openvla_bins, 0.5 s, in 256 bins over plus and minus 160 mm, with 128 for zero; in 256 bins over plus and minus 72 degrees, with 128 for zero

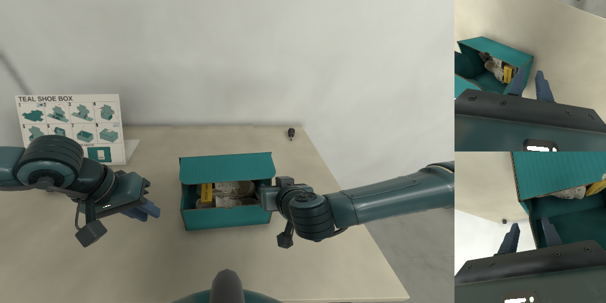R 127 101 518, -6 -3 100, -100 6 -6, 44. L -175 139 413, 33 59 73, -93 32 17, 22. Base. Head 0 39. Camera 563, 0 -78 -63

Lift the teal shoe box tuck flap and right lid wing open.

127 129 139 128 128 128 102 128 128 128 128 128 128 51 128 128 128 128 128
